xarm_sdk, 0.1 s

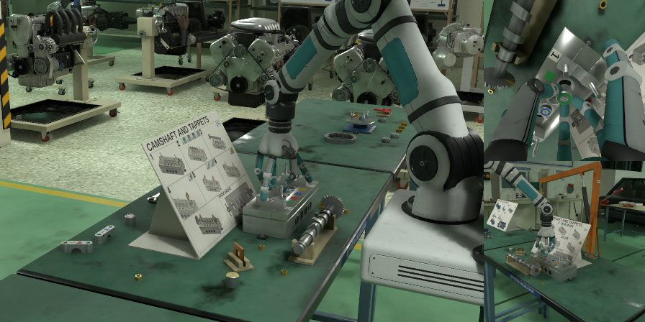R 504 -301 111, 0 0 -100, 95 -31 0, 22, tips 0 -19 145, 91 -29 145, 11 16 145, -11 15 146, -100 -32 140. Base. Camera -51 1277 674, 37 -89 -29, -92 -39 3
arm.set_servo_cartesian([504.1, -301.0, 110.8, 179.8, -0.1, 72.1])
arm.set_gripper_position(117)
arm.move_thumb(0.0, -18.6, 145.4)
arm.move_index(91.3, -29.3, 144.5)
arm.move_middle(10.8, 15.8, 145.5)
arm.move_ring(-11.1, 15.3, 145.7)
arm.move_little(-99.7, -32.4, 140.1)
base.move(0.0, 0.0, 0.0)

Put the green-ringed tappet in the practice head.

arm.set_servo_cartesian([503.7, -301.0, 109.8, 179.9, -0.1, 72.1])
arm.set_gripper_position(36)
arm.move_thumb(0.0, 0.2, 133.6)
arm.move_index(90.9, -29.1, 144.7)
arm.move_middle(0.7, 1.5, 135.6)
arm.move_ring(-0.6, 1.1, 135.6)
arm.move_little(-100.4, -32.6, 140.0)
